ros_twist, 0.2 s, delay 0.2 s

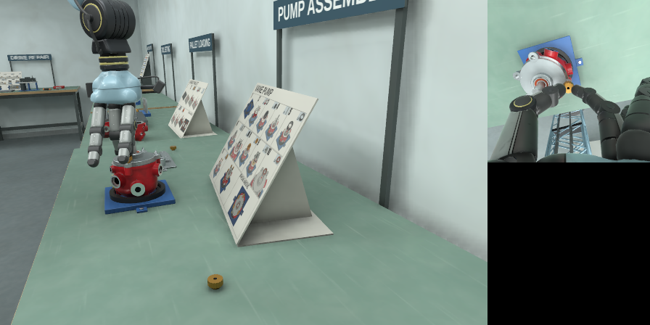R 528 -223 140, 1 -1 -100, -38 -92 0, 9, tips 0 -17 175, 30 126 156, 0 15 177, -30 120 161. Base. Camera 438 -1063 338, 40 87 -28, 91 -42 -2

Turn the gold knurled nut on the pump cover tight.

twist: {linear: {x: -0.004, y: -0.002, z: 0.001}, angular: {x: -0.01, y: -0.01, z: -1.88}}
gripper: {position: 0.007}
thumb: {thumb_x: 0.000, thumb_y: 0.011, thumb_z: 0.006}
index: {index_x: 0.000, index_y: 0.000, index_z: 0.000}
middle: {middle_x: 0.000, middle_y: 0.011, middle_z: -0.003}
ring: {ring_x: 0.000, ring_y: 0.000, ring_z: 0.000}
cmd_vel: {linear: {x: 0.000, y: 0.000}, angular: {z: 0.00}}
